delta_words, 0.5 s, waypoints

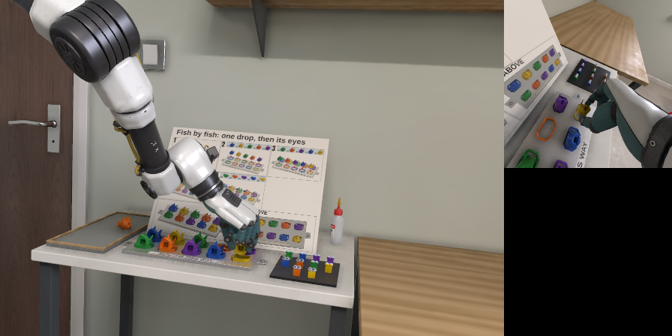R -5 294 946, 6 95 30, 97 1 -24, 11, tips 15 29 124, 15 64 125, 7 45 63, -11 42 56, -22 42 51. Base. Camera 336, 1 13 99, 100 -6 0

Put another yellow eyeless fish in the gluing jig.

R down 9 tipaway 1 tipright 1 close 11t501512497i502488497m500500500r500500500l500500500 B500500500
